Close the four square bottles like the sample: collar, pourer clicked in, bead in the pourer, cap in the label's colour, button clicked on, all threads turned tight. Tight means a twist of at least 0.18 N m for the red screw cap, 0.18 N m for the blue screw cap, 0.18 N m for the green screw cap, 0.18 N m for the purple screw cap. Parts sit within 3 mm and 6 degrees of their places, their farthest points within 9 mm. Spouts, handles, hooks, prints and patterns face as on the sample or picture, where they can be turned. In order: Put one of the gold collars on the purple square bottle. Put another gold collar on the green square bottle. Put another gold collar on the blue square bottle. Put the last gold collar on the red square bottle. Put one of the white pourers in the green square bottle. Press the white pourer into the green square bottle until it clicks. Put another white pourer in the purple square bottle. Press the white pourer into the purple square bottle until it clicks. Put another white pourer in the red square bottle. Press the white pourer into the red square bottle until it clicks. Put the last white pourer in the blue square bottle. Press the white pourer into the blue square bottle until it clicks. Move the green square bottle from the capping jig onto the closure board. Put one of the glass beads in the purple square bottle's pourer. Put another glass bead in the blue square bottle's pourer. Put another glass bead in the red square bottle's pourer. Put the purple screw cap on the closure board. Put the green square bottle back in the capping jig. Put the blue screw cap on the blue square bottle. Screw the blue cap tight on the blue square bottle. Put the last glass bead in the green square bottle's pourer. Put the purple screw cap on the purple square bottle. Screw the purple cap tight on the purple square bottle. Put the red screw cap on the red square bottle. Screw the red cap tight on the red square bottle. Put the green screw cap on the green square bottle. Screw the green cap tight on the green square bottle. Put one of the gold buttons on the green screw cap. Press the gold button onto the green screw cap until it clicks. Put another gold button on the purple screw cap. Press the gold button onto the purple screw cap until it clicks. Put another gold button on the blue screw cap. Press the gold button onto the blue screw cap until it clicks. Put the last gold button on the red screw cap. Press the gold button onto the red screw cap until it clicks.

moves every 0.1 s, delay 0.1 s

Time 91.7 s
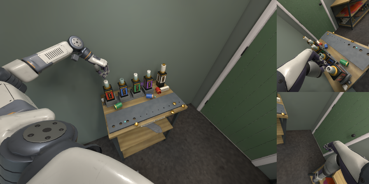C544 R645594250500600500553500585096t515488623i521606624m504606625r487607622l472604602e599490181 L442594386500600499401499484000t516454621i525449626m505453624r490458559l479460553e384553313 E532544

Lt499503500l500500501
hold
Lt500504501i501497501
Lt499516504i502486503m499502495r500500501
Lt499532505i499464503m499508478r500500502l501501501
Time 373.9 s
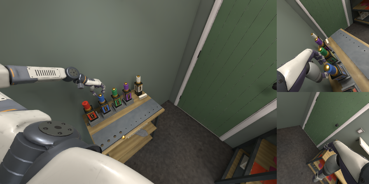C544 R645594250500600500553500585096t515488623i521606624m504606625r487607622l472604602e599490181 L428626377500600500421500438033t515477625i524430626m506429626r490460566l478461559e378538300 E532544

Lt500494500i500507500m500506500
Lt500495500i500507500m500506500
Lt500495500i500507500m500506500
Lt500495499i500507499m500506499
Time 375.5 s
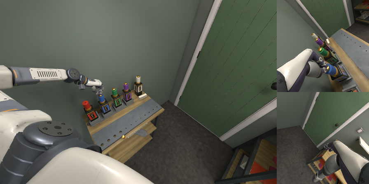C544 R645595250500600500553500585096t515488623i521606624m504606625r487607622l472604602e598490183 L428627380500600502422502438000t515461624i523453625m506451624r490460564l478461558e378539303 E532544

L498525500
L499516500
L499509500
L499503500
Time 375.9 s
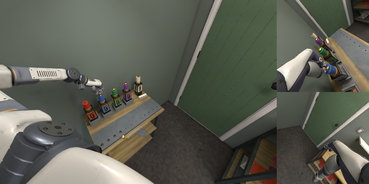C544 R645595250500600500553500585096t515488623i521606624m504606625r487607622l472604602e598490182 L428627379499600501421500438000t514461624i523453624m506452624r490460563l478461557e378539302 E532544

L499500500
Ll501499499
Li500500499m500502499
L500500500t502490497r500499499
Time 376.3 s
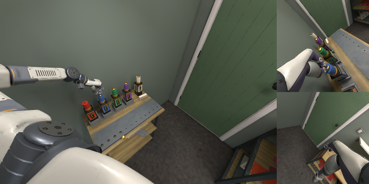C544 R645594250500600500553500585096t515488623i521606624m504606625r487607622l472604602e599490181 L428626377500600500421500438000t514460624i523453624m506451625r490460563l479460557e378538300 E532544

Lt502489496i499501499m500503498l500500499
L500498500t502488496i499502499m499504498r500499499
L500488500t502487496r500500499
L500477500t502486495i499503498m499505498r500500499l500500499
L500470500t503485494r500500499
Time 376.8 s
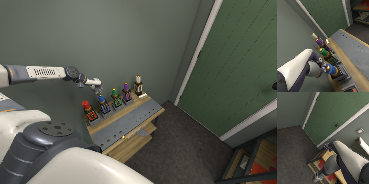C544 R645594250500600500553500585096t515488623i521606624m504606625r487607622l472604602e599490180 L428623377500600500421500438000t514459624i523453624m506451624r490459562l478460556e378537299 E532544

L500470499t503484494i499504498m500505497r500500499
L500480500t502493498i501500500m500502499r500500497l501499498
Lt501497499i501498500m500499500
Lt501497499i501497501r500499499
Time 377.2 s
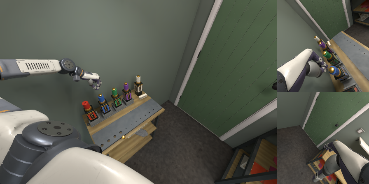C544 R645594250500600500553500585096t515488623i521606624m504606625r487607622l472604602e599490181 L428613378500600500421500438000t514460624i523453624m506451625r490459559l479460554e378533296 E532544

Lr500499501l500500501
Li501498500
Lm500501500r500500501
B500500501
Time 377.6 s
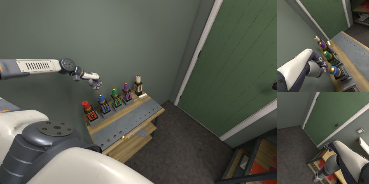C544 R645594250500600500553500585096t515488623i521606624m504606625r487607622l472604602e599490181 L428613377500600500421500438000t514460624i524452625m506450625r490458560l478459554e378533296 E532544

B499497507
B497492520
Lm500501499 B495486535
Lr500500501l500501501 B492481549
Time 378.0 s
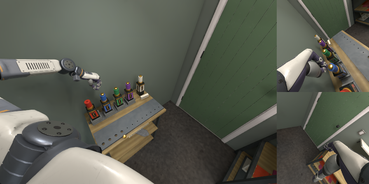C544 R646594250500600500553500585096t515488623i521606624m504606625r487607622l472604602e598490179 L428614377500600500421500438000t514460624i524453625m506450625r490458560l478459554e378533297 E532544

B490477559
B488474567
B485473572
B483473575
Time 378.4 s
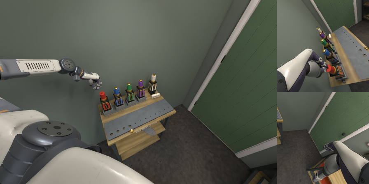C544 R645594250500600500553500585096t515488623i521606624m504606625r487607622l472604602e597490179 L428613377500600500421500438000t514460624i524453625m506450625r490459561l478460555e379533301 E532544

B483474573
B482477569
Lr500500499 B483481560
B486484551
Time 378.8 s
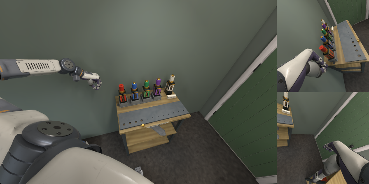C544 R645594250500600500553500585096t515488623i521606624m504606625r487607622l472604602e597490180 L428613378500600500421500438000t514460624i524453625m506450625r490459561l478460555e379533300 E532544

B489489539
B492494524
B497498511
L500501501
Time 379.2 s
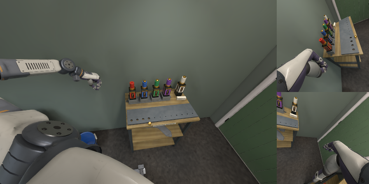C544 R645594250500600500553500585096t515488623i521606624m504606625r487607622l472604602e599490181 L428613378500600500421500438000t514460624i524453625m506450625r490459560l478460555e378533297 E532544

hold
hold
hold
hold
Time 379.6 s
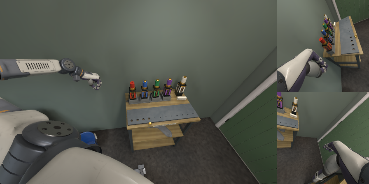C544 R645594250500600500553500585096t515488623i521606624m504606625r487607622l472604602e599490180 L428614377500600500421500438000t514460624i524453625m506450625r490459560l478460555e377533295 E532544

hold
hold
hold
L511506497501501500500i501497501
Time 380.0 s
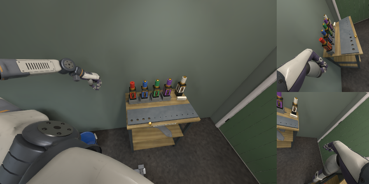C544 R645594250500600500553500585096t515488623i521606624m504606625r487607622l472604602e599490181 L428613377500600500421500438000t514460624i524453625m506450625r490459560l478460555e378533296 E532544

L522513493503503501500t500502499i502490502m501496500r500500502l501500501
L535521488505505502500t500512500i502484502m501486501l501500502
L543526486507506502500t500518500i501480500m500482500r499499503l500500502
L545527485507507502500t500516501i500482500m500483501r499500502l500500502
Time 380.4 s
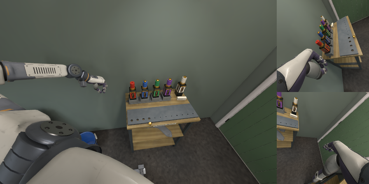C544 R645594250500600500553500585096t515488623i521606624m504606625r487607622l472604602e599490181 L438620374498600505418501442010t514467624i525442627m507441625r490459562l479460557e379534299 E532544

L541525487507507501500i499489499r500500502l500500502
L534521489507507501500t500503500
L529518490506506501500t501500500i499500499m500499500r500501501
L528517489506506502500r500501501l500501501
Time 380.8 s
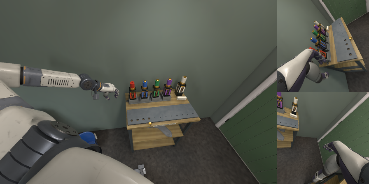C544 R645594250500600500553500585096t515488623i521606624m504606625r487607622l472604602e599490181 L454629369497599515413505451035t514478624i524428626m506428626r490458564l479460559e382537306 E532544

L530519489506506502500
L535522489508508502500r500501501
L540526487509509503500
L544528486511510503500
